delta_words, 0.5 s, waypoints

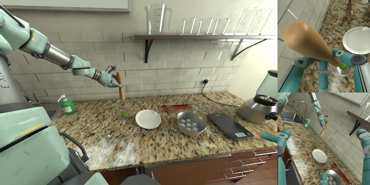R 311 153 119, -77 7 64, 64 -1 77, 142, tips 0 -82 147, 71 41 147, -71 41 147. L -136 268 562, 56 61 55, 70 0 -71, 15, tips 0 28 150, 8 -4 148, -7 -5 147. Camera 556, 0 51 86, 100 0 0

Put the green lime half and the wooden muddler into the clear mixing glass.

R right 0 tipaway 0 L left 32 down 125 away 8 tipnear 6 cw 1 tipright 12 close 15t500487495i496510496m503510496
